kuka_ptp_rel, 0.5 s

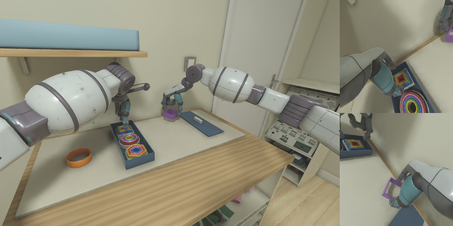R joints 122 38 -74 75 81 -66 4, 949 -178 953, -1 0 -100, 85 53 -1, 40, tips 21 16 153, 22 100 154, 8 54 86. L joints 124 34 -77 89 58 -80 55, 910 97 961, 0 1 -100, -100 -1 0, 45, tips 21 -13 153, 21 -103 155, 9 -54 88. Torso joints 291. Base. Camera 253 195 1288, 81 -42 -40, -45 -89 4

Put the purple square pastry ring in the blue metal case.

R: PTP_REL {A1 2.00, A2 -4.51, A3 -2.77, A4 4.36, A5 -8.21, A6 -1.71, A7 18.98}
R: GRIP(25.3)
R: SET_middle({middle_x 0.2, middle_y 0.3, middle_z -6.0})
L: PTP_REL {A1 -1.52, A2 10.30, A3 2.08, A4 8.07, A5 6.06, A6 5.21, A7 -11.41}
L: GRIP(45.0)
L: SET_middle({middle_x 0.0, middle_y -0.9, middle_z 1.1})
SET_torso({t1 0.8})
